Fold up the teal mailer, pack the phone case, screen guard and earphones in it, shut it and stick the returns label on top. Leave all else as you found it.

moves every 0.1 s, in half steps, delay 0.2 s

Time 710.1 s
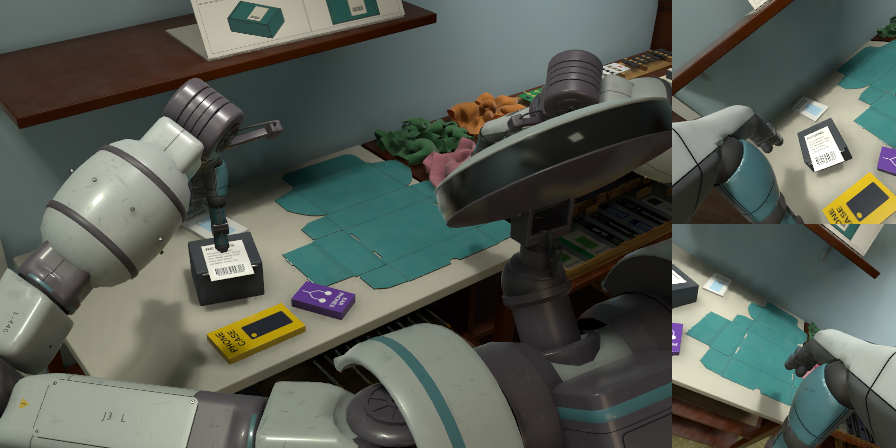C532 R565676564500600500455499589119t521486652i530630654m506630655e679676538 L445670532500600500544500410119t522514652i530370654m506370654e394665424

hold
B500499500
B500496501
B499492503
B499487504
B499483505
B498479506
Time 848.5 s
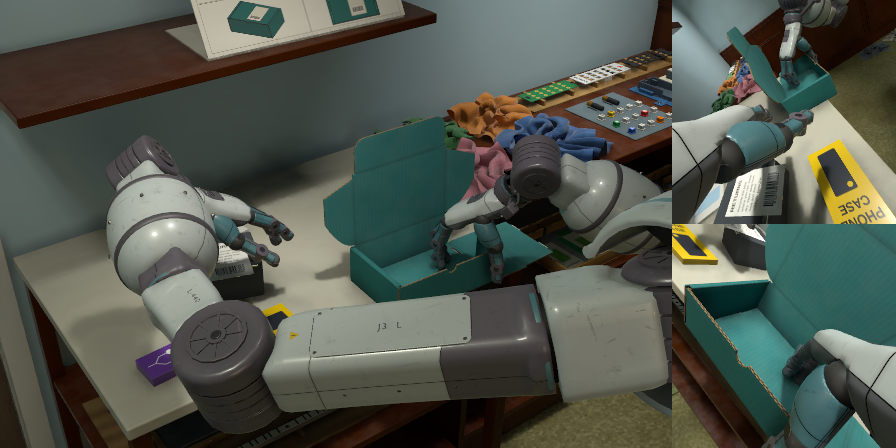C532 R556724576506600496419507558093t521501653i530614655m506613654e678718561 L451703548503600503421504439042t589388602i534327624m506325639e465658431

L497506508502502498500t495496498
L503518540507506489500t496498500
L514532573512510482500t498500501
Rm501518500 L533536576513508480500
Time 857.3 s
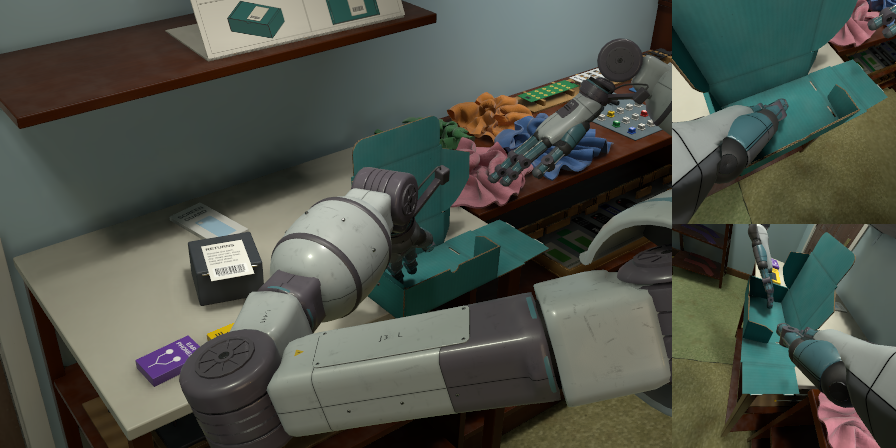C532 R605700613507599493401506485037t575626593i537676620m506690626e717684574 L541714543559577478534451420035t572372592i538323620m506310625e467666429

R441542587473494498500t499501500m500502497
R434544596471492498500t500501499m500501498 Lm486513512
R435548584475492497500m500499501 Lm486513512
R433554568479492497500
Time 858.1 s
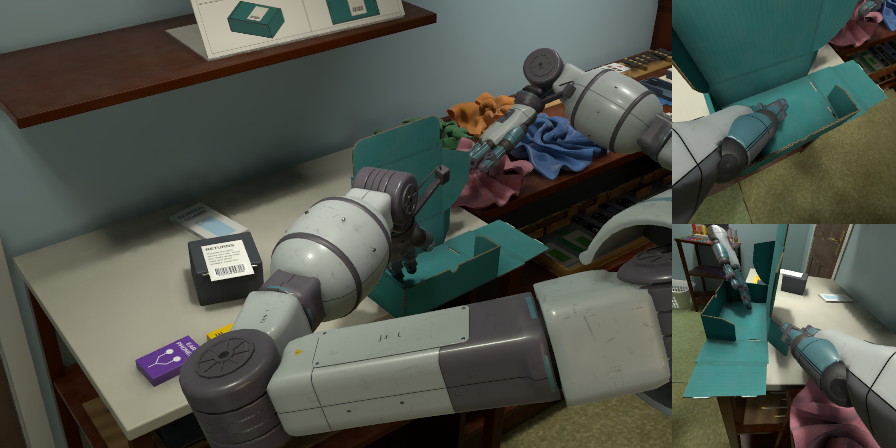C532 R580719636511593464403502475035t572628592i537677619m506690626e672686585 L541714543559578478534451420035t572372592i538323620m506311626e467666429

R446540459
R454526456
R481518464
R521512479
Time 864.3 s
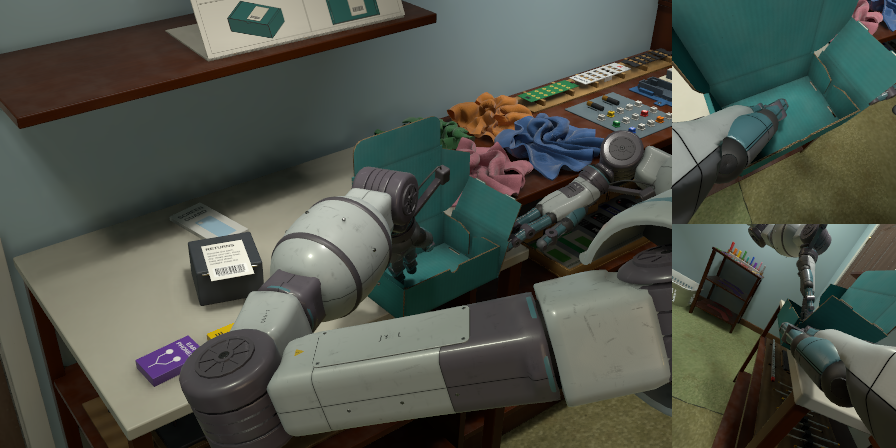C532 R596732596474596486413470460031t572628592i537676620m508683633e720708555 L541714543559578478534451420035t572372592i538323620m506311626e467666429

R535484536505496489500i500501499m498509490 Lm489511510
R554478553506494485500m499509490 Lm489511510
R561470564510492483500m500507491 Lm490511510
R558458569511490478500i500499500m500507490
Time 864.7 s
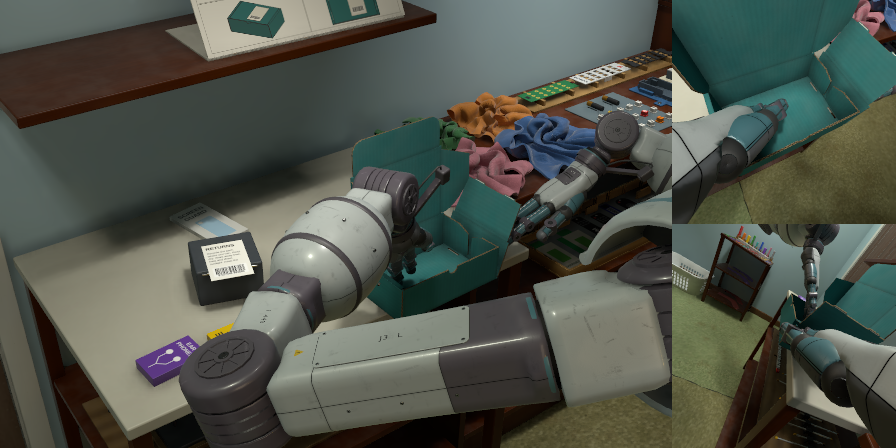C532 R599727599484598490411481458034t572628592i538677620m506688628e720702560 L541714543559578478535451420035t572372592i538323620m505310626e467666429

R550446568515488474500
R540436567516486472500m501502496
R533438562514488472500m501500499
R520460540509492481500m501500499 Lm491512510
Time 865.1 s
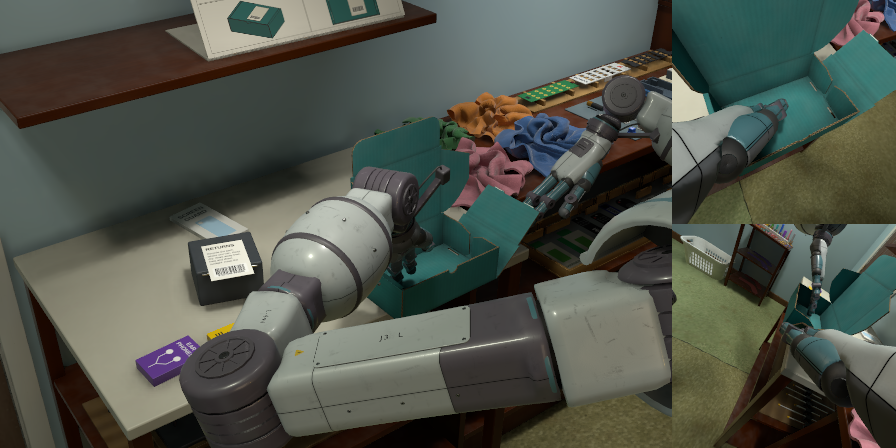C532 R613716615502600500414502449036t572628592i538677620m505692623e718688571 L541714543559578478535451420035t572372592i538323620m505310626e467666429

hold
Rm500502497
Rm500502497 Lm491513512
Rm500502497
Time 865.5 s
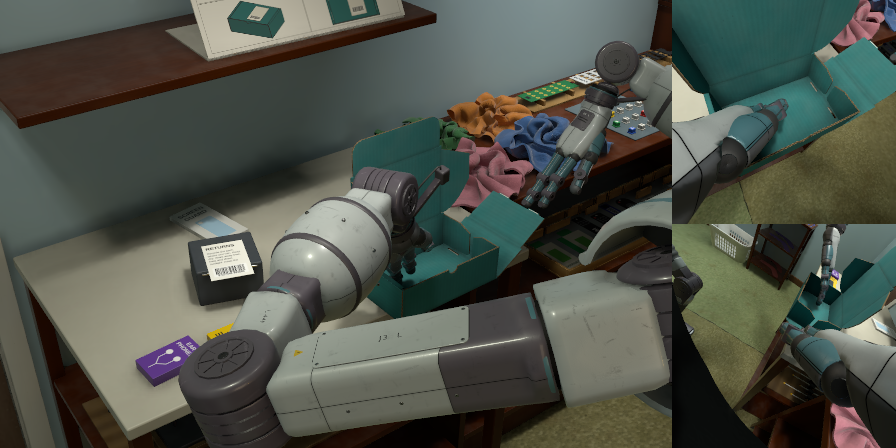C532 R618709622513599506417514445034t572628592i538677619m506689627e716684575 L541714543559578478535451420035t572372592i538323620m506311625e467666429

Rm500502497
R496504503m500503496
Lm491513513
R496502503
hold
Lm491512512
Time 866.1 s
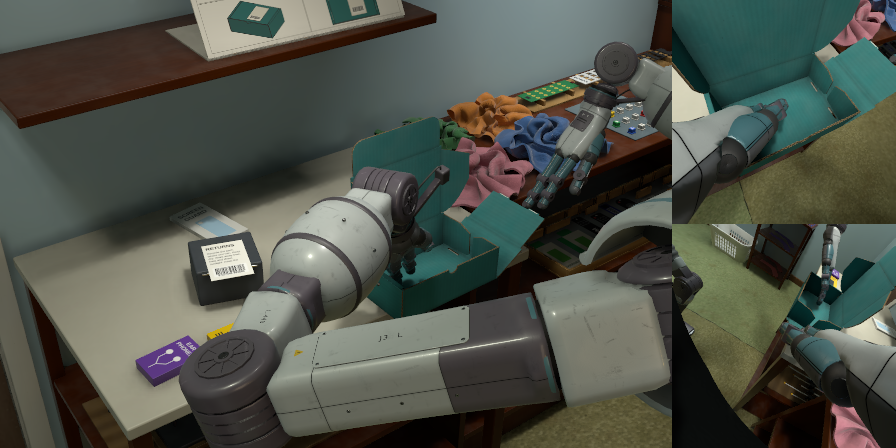C532 R617709622513599506417514445033t572628592i538677619m506687630e715684575 L541714543559578478535451420035t572372592i538323620m506311626e467666429

hold
Rt504498501i499498503m500502497
Rt520481511i494491511m499476518
Rt527448533i489473524m499415524
Rt505413552i488462528m501377487
Rt457391553i490462523m503398449
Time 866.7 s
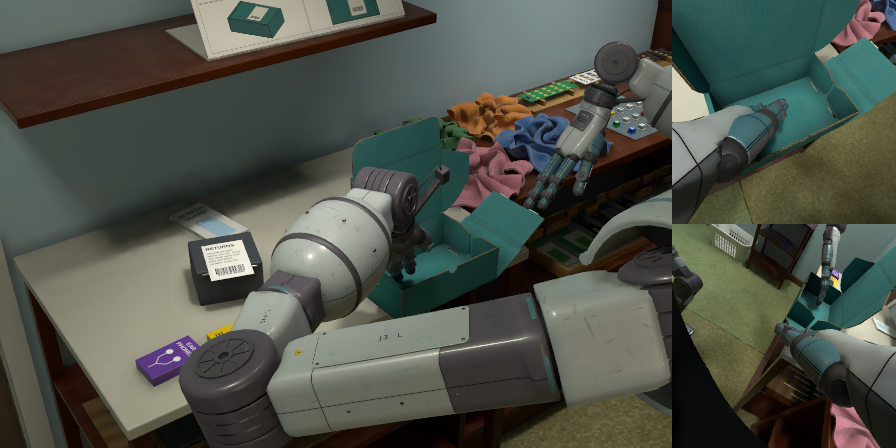C532 R617709622513599506417514445031t590611602i532668630m505658650e715684575 L541714543559578478535451420035t572372592i538323620m506310626e467666429

Rt430406532m503449440 Lm491512511
Rt442442510
Rt466474498i499497501
Rt486488497m500500497
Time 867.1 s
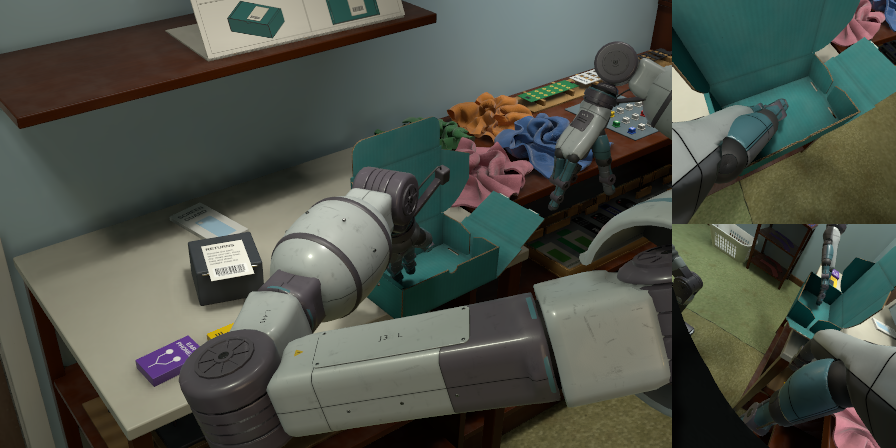C532 R617709622513599507417514445074t537498655i522630652m508555596e715684575 L541714543559578478535451420035t572372592i538323620m506311626e467666429

Rt492494498
hold
hold
Lm492511511
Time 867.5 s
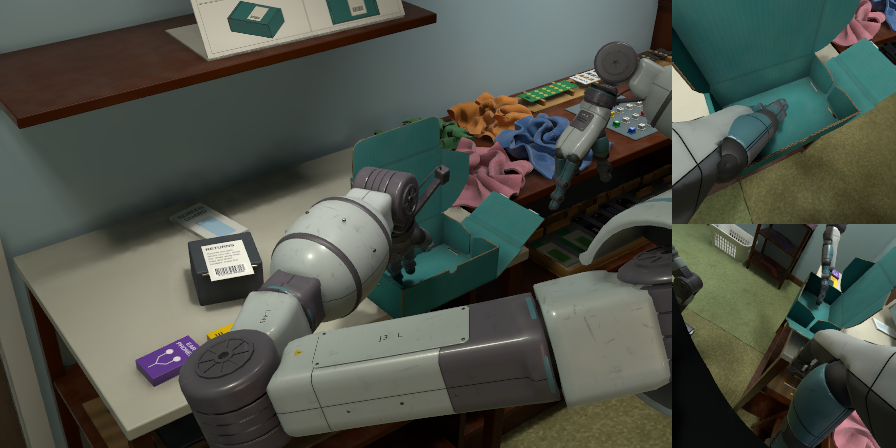C532 R617709622513599506417514445085t522487652i522630653m508555593e715684575 L541714543559578478535451420035t572372592i538323620m506311626e467666429

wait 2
R463510495495498507500t500501501i500498501
R428516488488496516500t500503501i500496501
R417516481486496516500
R427506480490498516500t500501500i499500500
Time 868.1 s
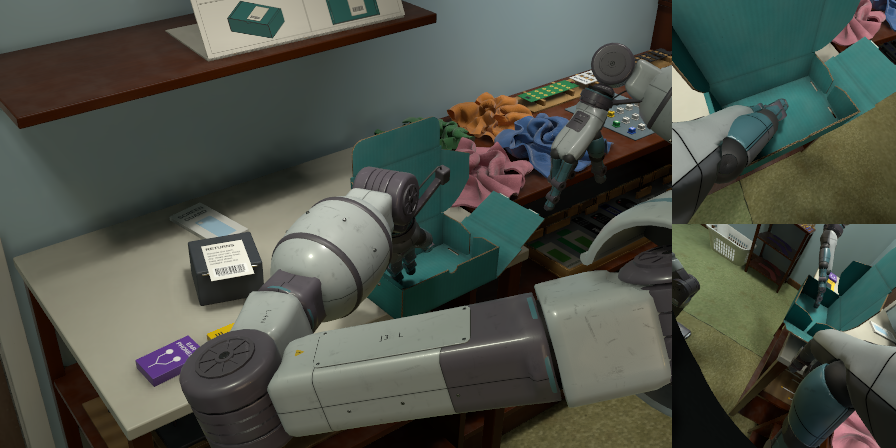C532 R610710620507600502418507444083t522487652i522628653m508555593e710687575 L541714543559578478535451421035t572372592i538323620m507310625e467666429

R438494476492500513500t499503501i499501500 Lm491512511
R446482471491500511500t500504501i500497500m500500499
R449478469493500511500t500517503i501482503m500500497 Lm490512511
R449478469493500511500t500523504i501476503m500499496
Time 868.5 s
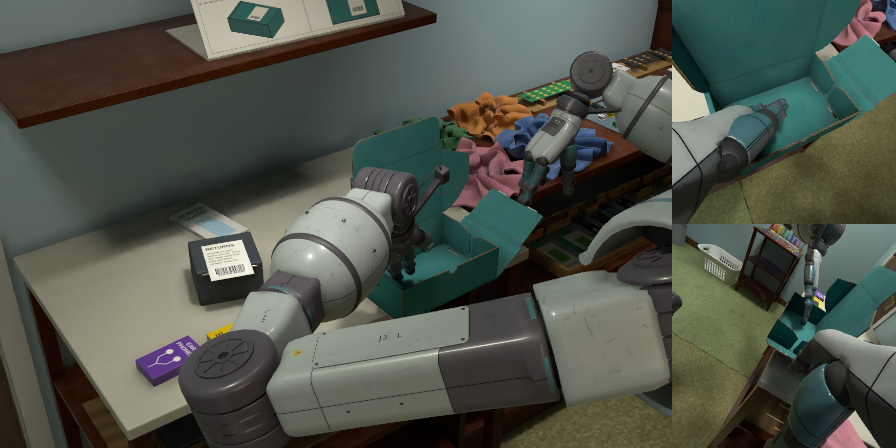C532 R596709614497600495418495443077t522491653i521623655m508555593e702692576 L541714543559578478535451421035t572372592i538323620m507310626e467666429

R449478469491500511500t500533502i502469501m500500496
R450478471491500511500t501528500i502474499m500500496
R452486472491500511500t501520499i502483498m500500496
R454494472491500511500t500491497i498515497m500499504
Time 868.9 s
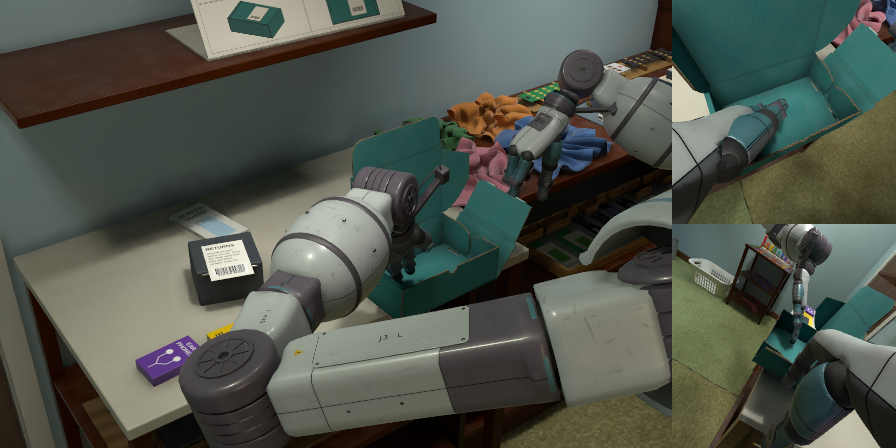C532 R586704607490599491419487443035t522518657i523593657m508554589e697695576 L541714543559578478535451420035t572372592i538323620m507311626e467666429

R456498472491500511500t499482497i497527497m500499505
R456500474491500511500t499506498i497508499m500500506e483518490
R454504472491502511500t499513498i498497499
R458506475493502509500t500499500i498502499 Lm491511510
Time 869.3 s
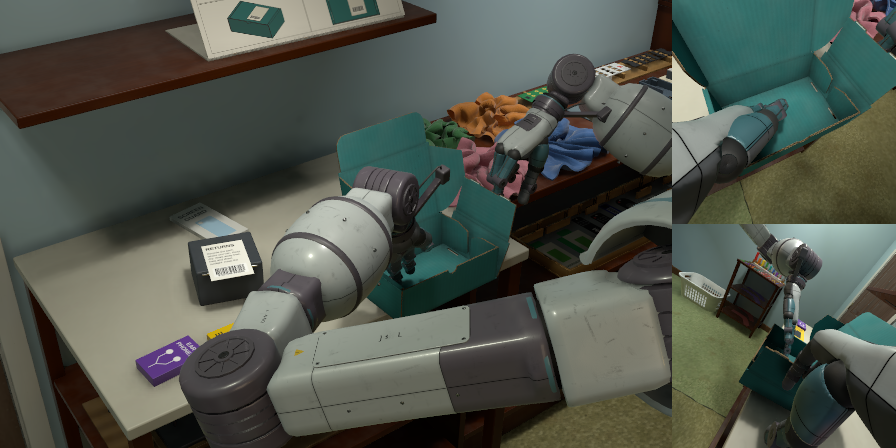C532 R575701600481597484421475445040t522517654i521602654m508554592e691700574 L541714543559578478536451421035t572372592i538323620m506311626e467666429

R462510477495500509500t500485499i499513498
R465512479495500509500t500495500i499505500
R465514479493500509500t500500499i499500500
R465516479493500509500t500498500i499504500
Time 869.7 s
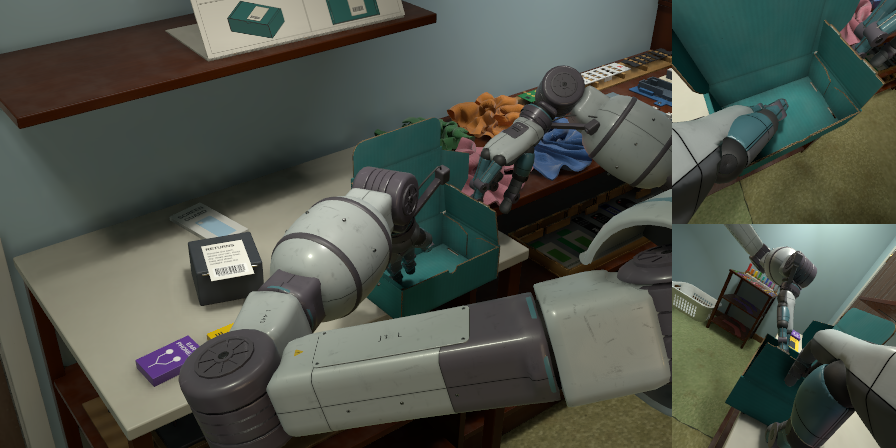C532 R567703594474595480422467446041t521517653i521602653m508554593e687704571 L541714543559578478535451420035t572372592i538323620m506311626e467666429

R467522480493500509500i499508500
R471524482493500509500t500498500i499507500
R474524485493500509500
R476524487493500509500i500499501 Lm491510510
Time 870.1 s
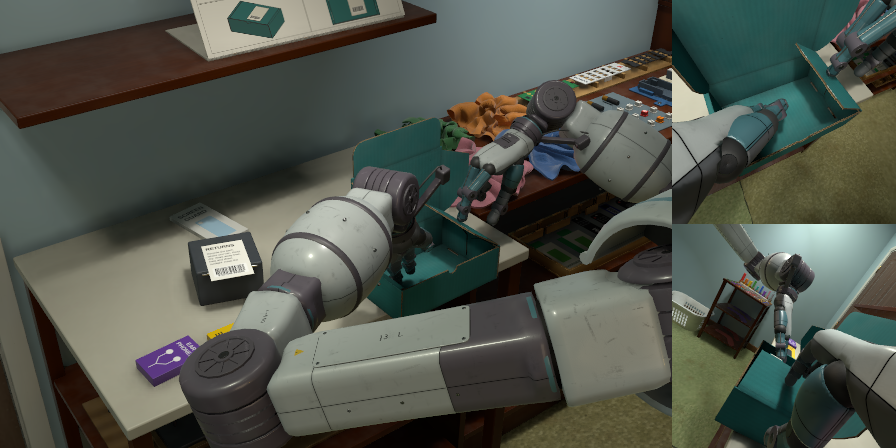C532 R561705590468592476424460448041t521516653i521602654m508554593e684708569 L541714543559578478535451420035t572372592i538323620m506311626e467666429

R480524489495500507500t500503500i501495501
R483524490497500505500t500504500i501494501
R487522496i501495500
R492516499501500496500t500504500i501495500
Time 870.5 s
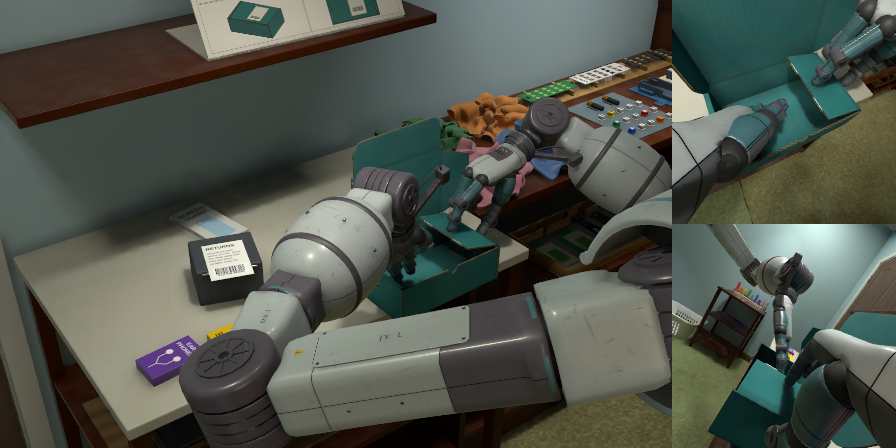C532 R556710586462588472427453450037t521519653i521599655m508554593e682714564 L541714543559578478535451420035t572372592i538323620m506310626e467666429

R494514499509500489500t500499500i500495500
R492514499513500480500
R492516499519500473500t500498500i500495500
R492516499520500469500i501495500
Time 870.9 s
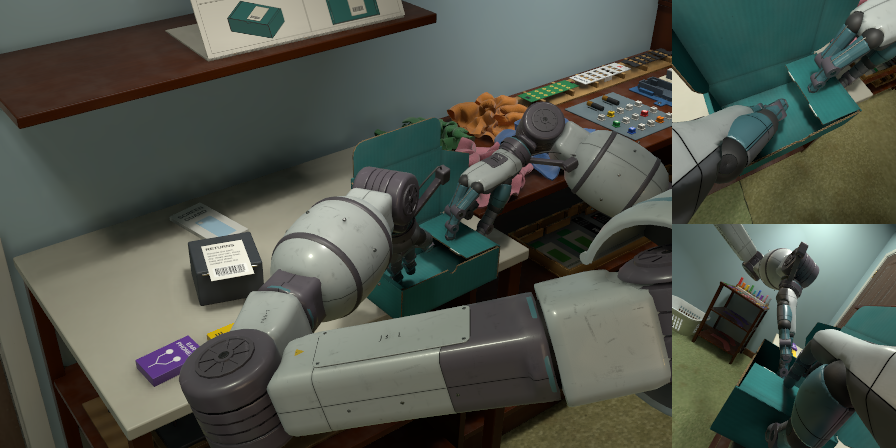C532 R555712585467591475425459448034t521520653i521596655m508554593e681713565 L541714543559578478535451421035t572372592i538323620m506310626e467666429

R494520499522500469500t500506499i501494499m500500499
R494522499522498469500m500500498
R496526499520498469500t500507500i500495500m500500497
R496528499520498471500t500504500i500496500m500500497
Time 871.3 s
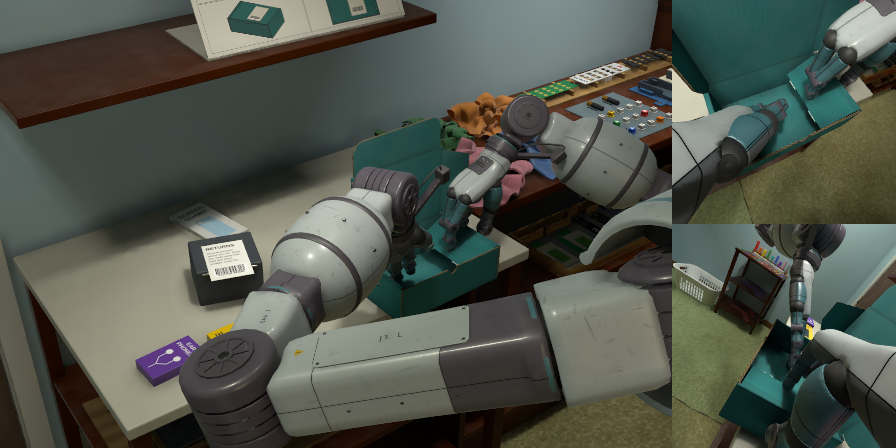C532 R555716585488599490419485444030t521522653i522591654m508554592e678706571 L541714543559578478535451420035t572372592i538323620m506310626e467666429

R496528501522500471500t500503500i500496500
R494524501522500469500t500504500i500495500 L501524496
R496518503519500473500t500504500
R498514502515498478500t500504500i500496500
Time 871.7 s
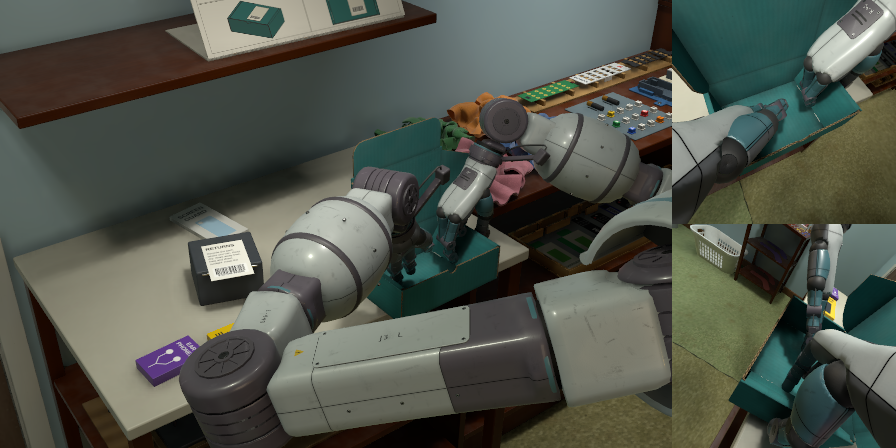C532 R556721585511599506419512443023t522527653i522588654m508554589e672701576 L541714543559578478535451420035t572372592i538323620m506310626e467666429

R501510504508498487500t500505499i501496499
R501506504503500494500i501495499
R501506506t500504499
R501504506502500498500t500502500
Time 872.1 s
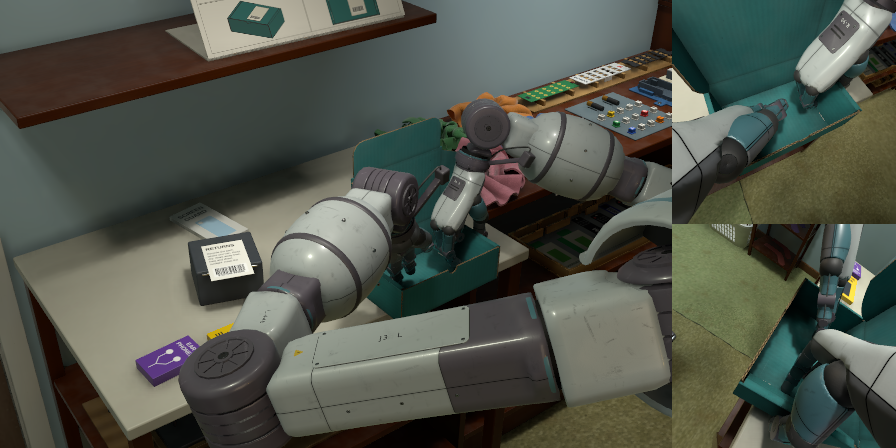C532 R556723586524596515422528444017t522531652i523584654m508554589e666697578 L541714543559578478535451420035t572372592i538323620m506310626e467666429

R503504506
R503504506
R503504506502500498500t500502500i500496500
R503506508
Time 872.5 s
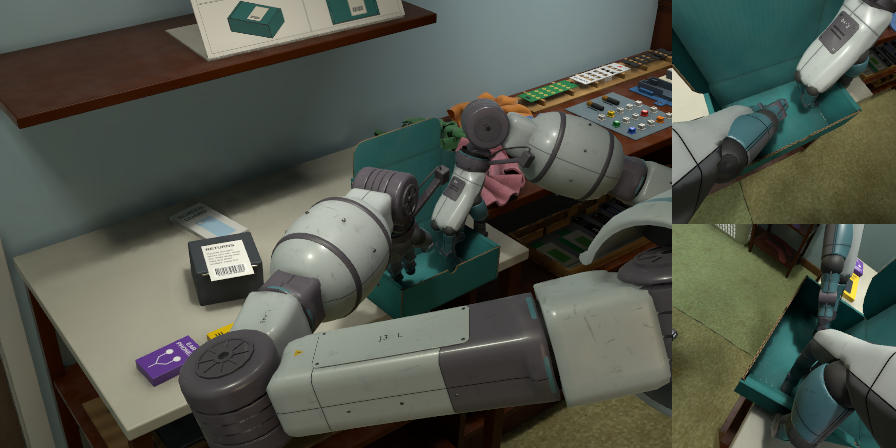C532 R557723586525596516422529445015t522533652i523584654m508554589e666697579 L541714543559578478535451420035t572372592i538323620m507310626e467666429

R503506508
R505506507500500498500
L501524496480500487500
hold
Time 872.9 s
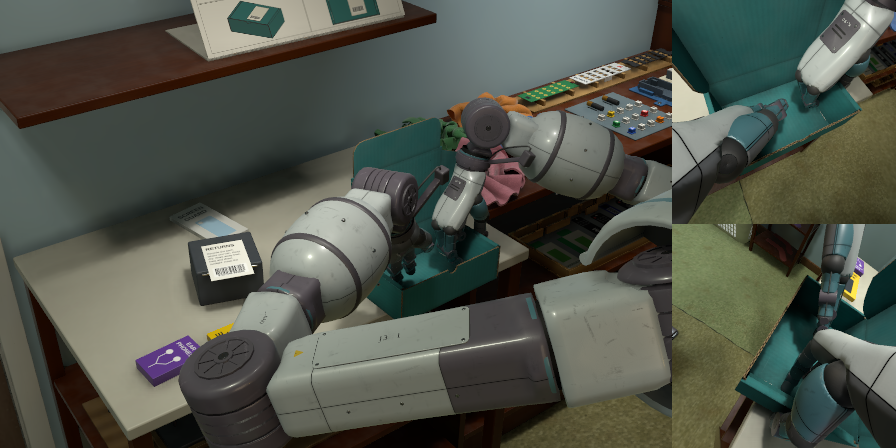C532 R557722586525595516422530445015t522535652i523586655m508554589e666696579 L541714543559578478535451420035t572372592i538323620m507310626e467666429

R501508506
hold
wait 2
R499504504500500500500 L499502504500500500500
Lm490511511
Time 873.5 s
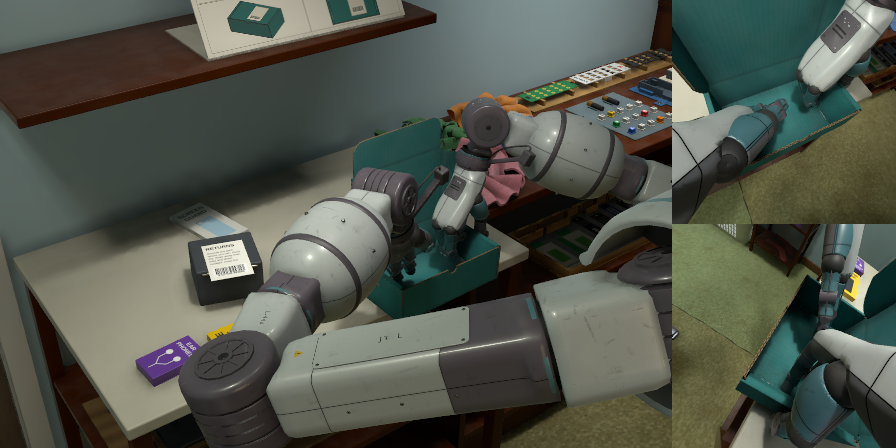C532 R557722587525595516422530445014t522535652i523585655m508554589e666696579 L541714543559577478535451420035t572372592i538323620m507310626e467666429

R500502502t500502500i501494499 Lm496504504
Rt500505499 Lm500496496
Ri501494499m500500499 Lm501494494
Rt501506499i501492499 Lm502494493
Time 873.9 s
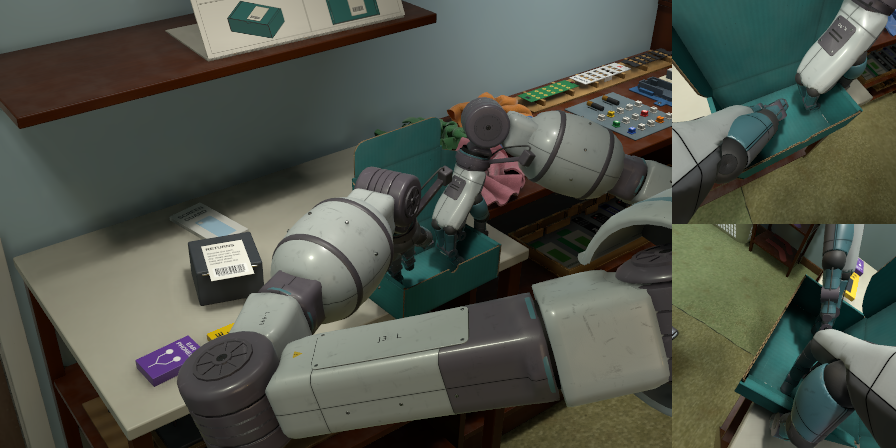C532 R557722587525595516422530445014t522534652i523583655m508554589e666696579 L540714544558579481536454419031t572372592i538323620m499318634e467666428

Rt501506499i501491498 L500510498489500491500m503494494
R500502502t501508499i501490498m500500499 L501514496482502488500m504497496
R501502504502500500500t501509498i501489497 L503520495478502487500m504497497
R501502504t501510498i502489497 L503526495476502485500
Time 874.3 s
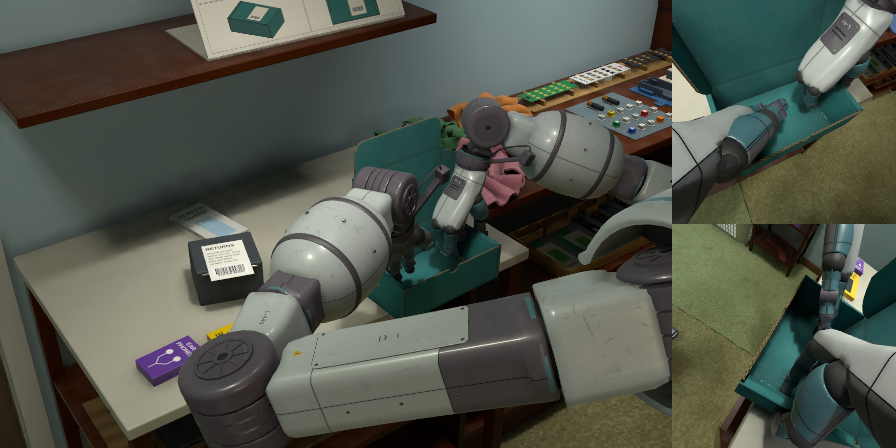C532 R557722587525595516422530445013t522535652i523582655m509554588e666696579 L540714543560577477535449421036t572372592i538323620m506309624e467666429

R501502504502500500500t501511498i502487497m500501499 L503526495478502485500
R501502504 L504526497m496506507
R501502504502500498500t502512497i502486496m500500499 Lm494507509
Rt502513497i502484496m500500499 Lm492507510
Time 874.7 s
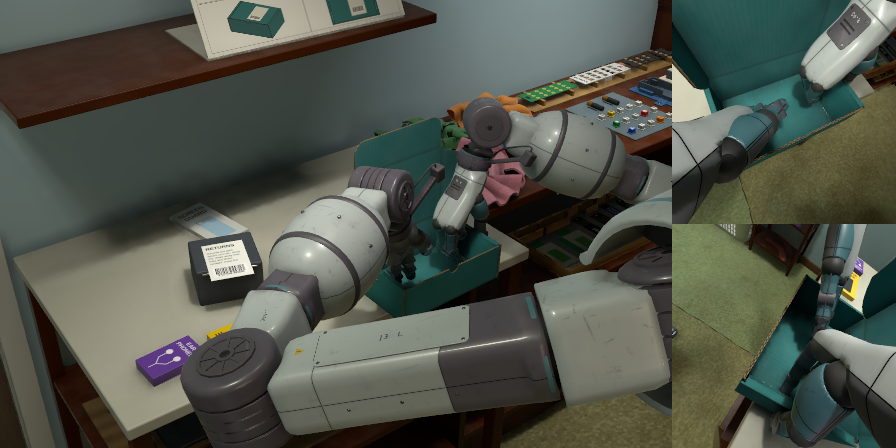C532 R557722587525595517422530445011t522536653i523582655m509554587e666696579 L541714542561575475534446423039t572372592i538323620m515303616e468666430

Lm490510513
Rt502514496i503483496m500500499 Lm489511514
Rt502515496m500500499 L502520498m487513516
Rt502517495i503484495 Lm487514517
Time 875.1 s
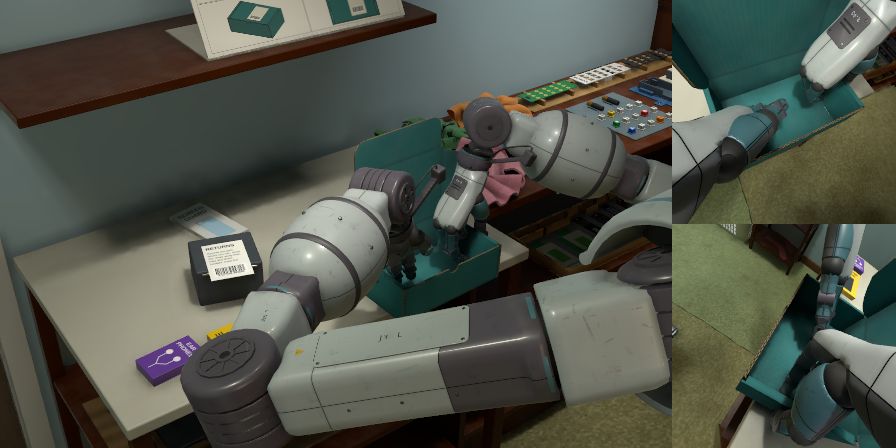C532 R558722587525595517422531445007t522538652i524578654m509554586e667696579 L541715543561575475535446423039t572372592i538323620m516303615e468667430

Lm486515518
Rt502519494i502484495m500500499 Lm483517519
R496496501t502519494 Lm482518520
R496492501t502520493i502485495m500500499 Lm484519521
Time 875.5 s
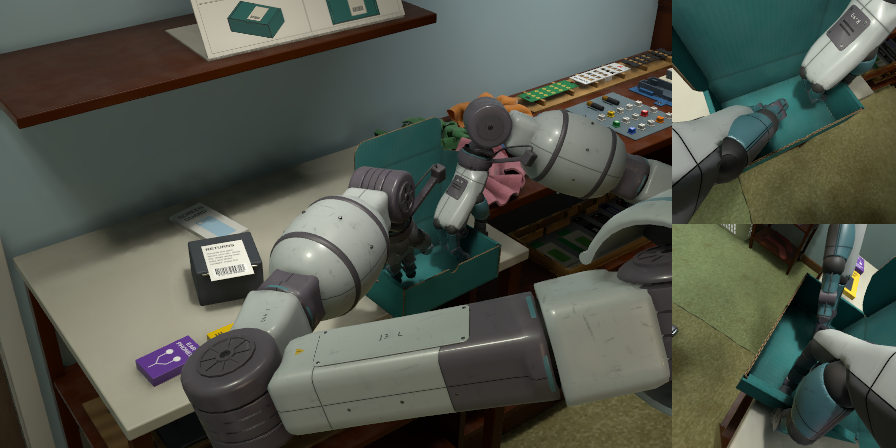C532 R558722588525595517422531445002t522541652i525573653m509554585e667696579 L541715543561575475534447422038t572372592i538323620m513304617e468667430

R496492499t502521493i502486495m500500499 Lm484521521
Rt502522493i502488496 Lm483519519
Rt502523492i502487495m500500498 Lm482520520
Rt502524491i502485495 Lm482521520
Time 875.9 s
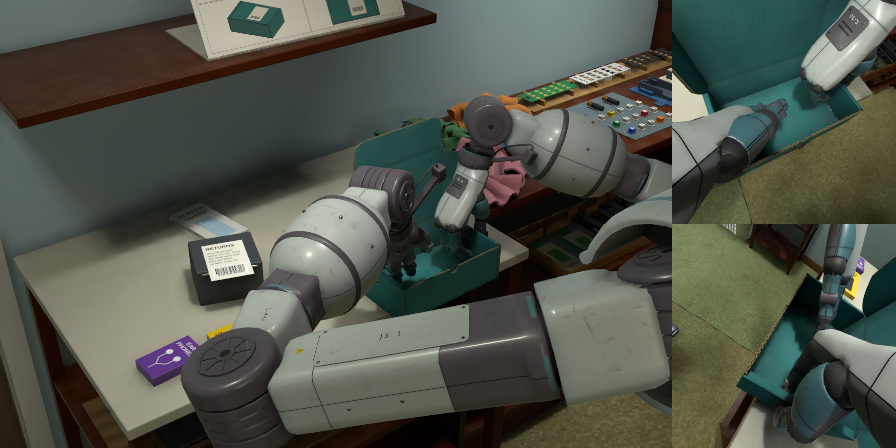C532 R558722588526595517422531445000t523543652i525568652m509555584e667696579 L540714544560576476534448421037t572372592i538323620m510306620e468666430

Rt502525490i503484494m500500498 Lm482521520
Rt502526490 Lm482523521
Rt503527489i503483492 Lm482524522
R494496501t503528488i503482492m500500499 Lm483525522
Lm483525522
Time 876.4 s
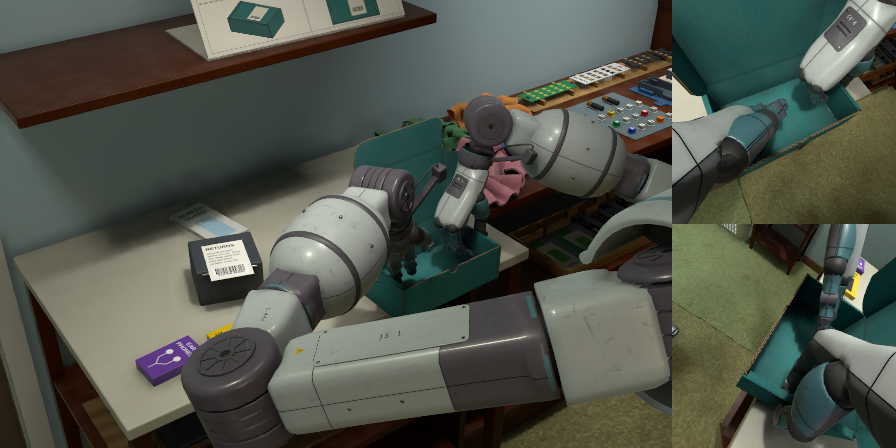C532 R558722588526595517422531445000t523543652i525568653m509555582e667696579 L541714544560576476533449421037t572372592i538323620m507306620e468666430

Rt503529488i504481492m500500498 Lm484526523
R498502500t503530487i504480491
Lm484527523
Rt502531486i501478489 Lm484527523
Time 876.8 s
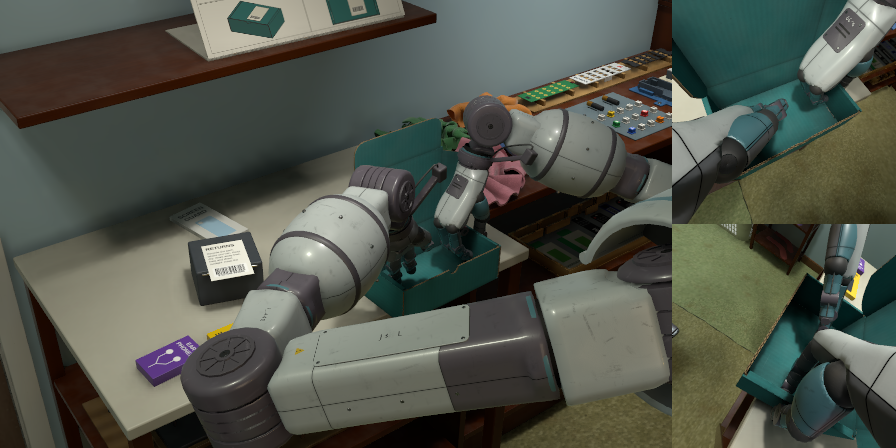C532 R558722587525595517422531445000t525544652i528568653m509556581e667696579 L540714544560577476533449420036t572372592i538323620m506308623e468666430

Rt502532486i501477489m500499499 Lm484528523
Rt502533485i500476488 Lm485528523
R496498503t501534484i497475487m500500499 Lm485528523
R495496505t502531486i500477489m500500499
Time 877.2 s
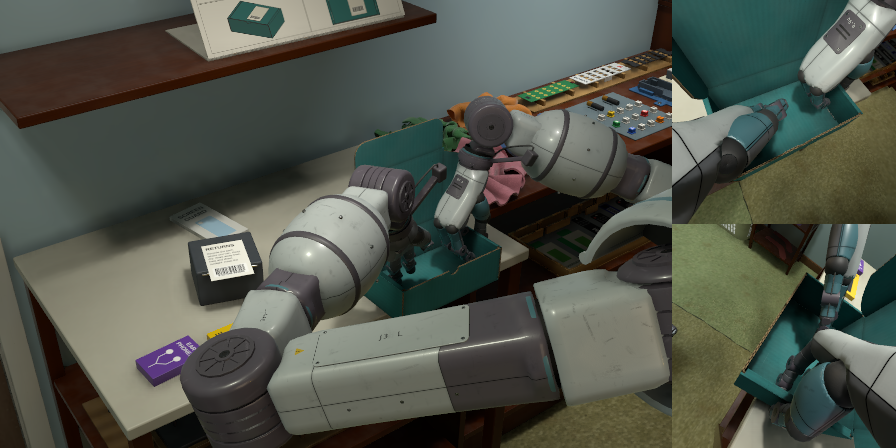C532 R558722587525595518422530445000t527544652i531568653m509556580e667696579 L540714544559577476533450420036t572372592i538323620m506309624e468666430

Rt504525490i503484493m500500499
Rt503518494i501489496 Lm486528522
R496496503499500504500t500507498i499495498
R497492505495500509500t499500500i499500500m500500501
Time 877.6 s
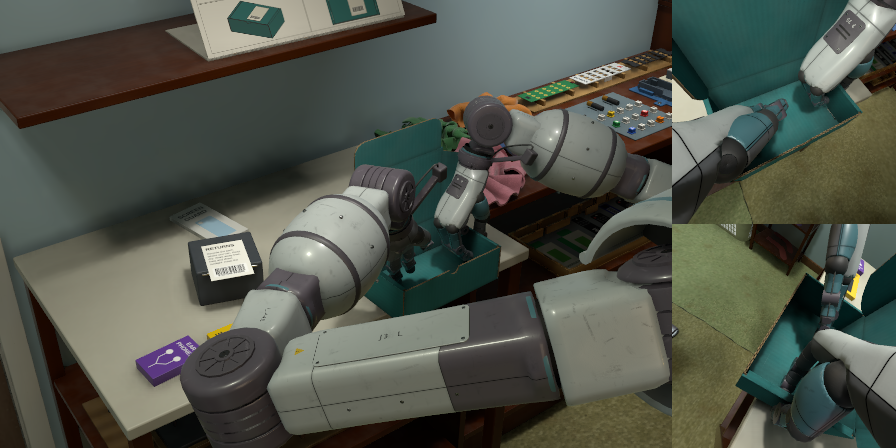C532 R558722587525595517422531445000t524544652i527569653m509556579e667696579 L540714544559577477534450420035t572372592i538323620m505311626e468666430

R501484508488500518500t499500500
R503478510481500525500t499501499
R507482507478498529500 Lm486527521
R507488507480498529500t498503500i499502501m500498513
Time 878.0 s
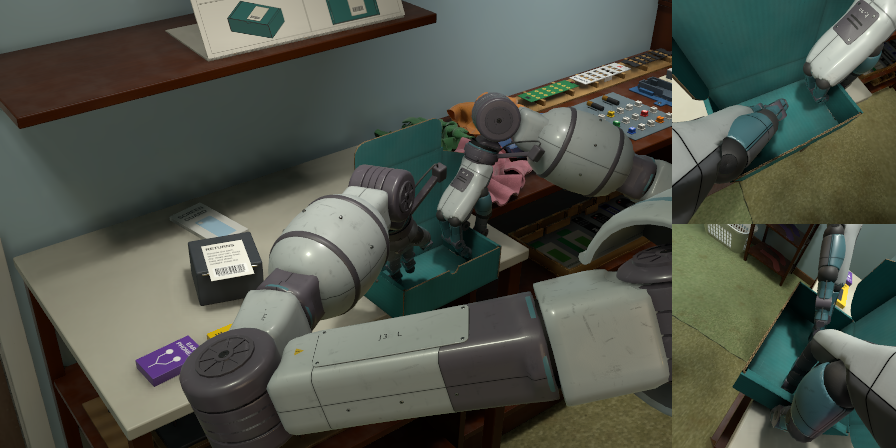C532 R558719588513599509419516443001t523542652i525570653m509556580e672698578 L540714544559577477534450420035t572372592i538323620m505311626e468666430

R507496507481500525500t500517496i501488496m500498510 Lm487526521
R505502507483502521500t502529489i504474488m500499504
R503504508485500520500t504532486i506468484m500500496
R503504506487500520500
